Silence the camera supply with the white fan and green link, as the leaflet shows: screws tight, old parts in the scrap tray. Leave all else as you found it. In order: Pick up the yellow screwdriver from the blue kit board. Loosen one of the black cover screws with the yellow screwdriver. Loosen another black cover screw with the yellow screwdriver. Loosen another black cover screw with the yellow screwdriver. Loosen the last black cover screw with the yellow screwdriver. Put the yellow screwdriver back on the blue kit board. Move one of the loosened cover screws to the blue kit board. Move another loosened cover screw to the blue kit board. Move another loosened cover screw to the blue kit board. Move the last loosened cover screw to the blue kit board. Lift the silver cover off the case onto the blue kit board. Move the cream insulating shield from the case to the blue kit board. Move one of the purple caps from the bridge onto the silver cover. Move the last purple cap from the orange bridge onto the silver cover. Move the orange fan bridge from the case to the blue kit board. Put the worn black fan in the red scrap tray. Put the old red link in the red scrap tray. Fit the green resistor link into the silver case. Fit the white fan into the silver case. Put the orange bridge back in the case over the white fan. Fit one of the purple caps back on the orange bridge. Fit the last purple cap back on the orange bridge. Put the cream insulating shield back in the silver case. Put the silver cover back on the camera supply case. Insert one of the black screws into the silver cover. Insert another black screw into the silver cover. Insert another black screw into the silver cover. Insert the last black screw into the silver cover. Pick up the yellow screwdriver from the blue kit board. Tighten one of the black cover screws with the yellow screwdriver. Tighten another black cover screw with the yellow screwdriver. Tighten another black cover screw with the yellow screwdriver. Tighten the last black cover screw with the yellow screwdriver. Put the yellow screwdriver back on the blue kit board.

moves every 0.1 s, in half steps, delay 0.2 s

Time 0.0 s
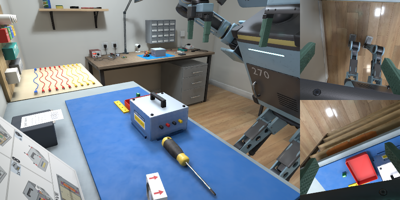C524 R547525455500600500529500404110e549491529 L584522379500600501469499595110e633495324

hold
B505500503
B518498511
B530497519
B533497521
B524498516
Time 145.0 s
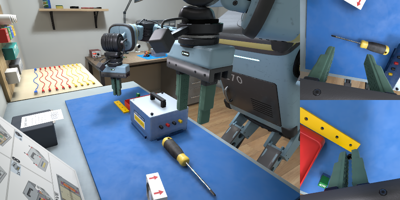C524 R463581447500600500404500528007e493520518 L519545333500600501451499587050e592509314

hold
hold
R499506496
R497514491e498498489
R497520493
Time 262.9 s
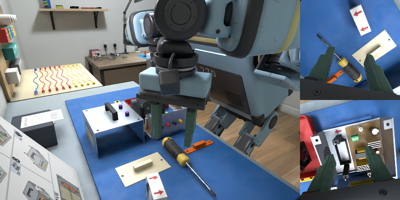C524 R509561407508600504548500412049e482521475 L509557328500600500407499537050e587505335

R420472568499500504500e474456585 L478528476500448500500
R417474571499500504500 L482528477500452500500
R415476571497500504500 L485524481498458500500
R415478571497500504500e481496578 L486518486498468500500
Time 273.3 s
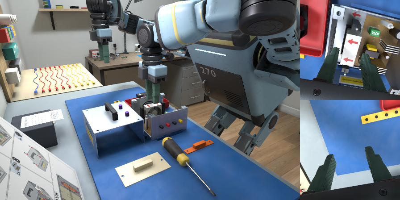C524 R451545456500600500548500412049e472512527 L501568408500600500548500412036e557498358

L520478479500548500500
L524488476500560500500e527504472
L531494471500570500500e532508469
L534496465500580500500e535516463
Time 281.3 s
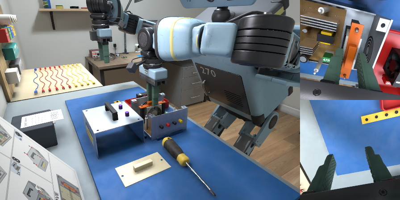C524 R451545456500600500548500412049e472512527 L501573408500600500452499588024e555515352

L489446492e505468507
L471446481
L447454465500498500500
L429470454
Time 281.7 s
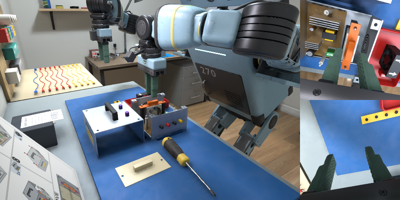C524 R452545456500600500548500412049e472511527 L499563406499600500452499588027e556510353

L420484448
L427494451
L440500459
L458504473
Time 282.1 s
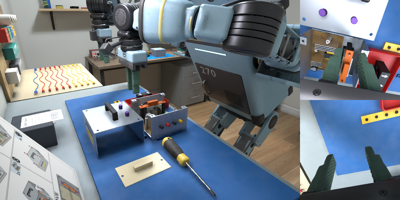C524 R451545456500600500548500412049e472511527 L484557396500600501451499587027e552510357

L474504484
L487502492
hold
L500500500
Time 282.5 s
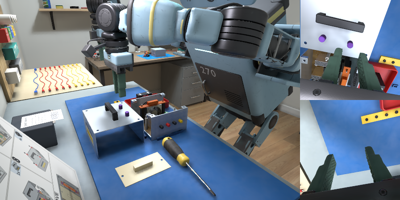C524 R451545456500600500548500412049e472511527 L476557391500600501451499587027e547512362

hold
hold
L500510500
L500522500
L500538500
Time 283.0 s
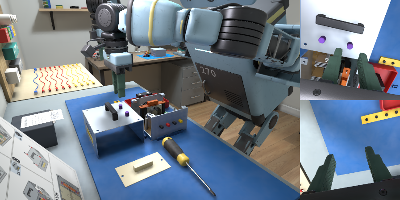C524 R451545456500600500548500412049e472511527 L476558391499600500451499587027e547512362

L500546500
L500540500e499514496
L500528500e500504498
L500514500e498504500
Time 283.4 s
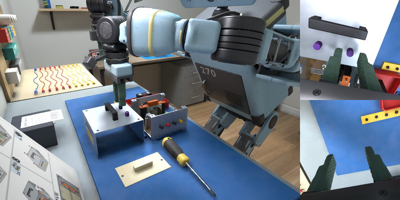C524 R451545456500600500548500412049e472511527 L476566391500600500451500587027e547515361

hold
hold
L500500502500500500473
hold
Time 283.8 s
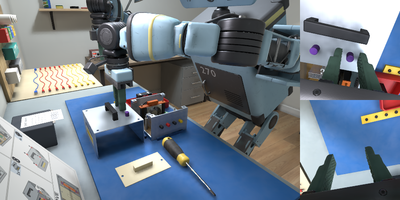C524 R451545456500600500548500412049e472511527 L475569390499600500451500587027e547516360

hold
hold
hold
hold
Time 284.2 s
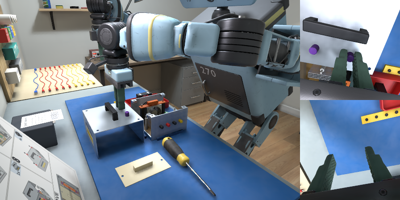C524 R451545456500600500548500412049e472512527 L475569391499600500451500587011e547516361

L500488500
L502472500
L515456509
L533452520
L559466536
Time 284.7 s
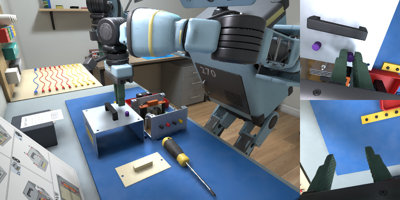C524 R451545456500600500548500412049e472512527 L476565391499600500451499587011e547515361

L583488550
L594506556e534484469
L596516559
L586520555
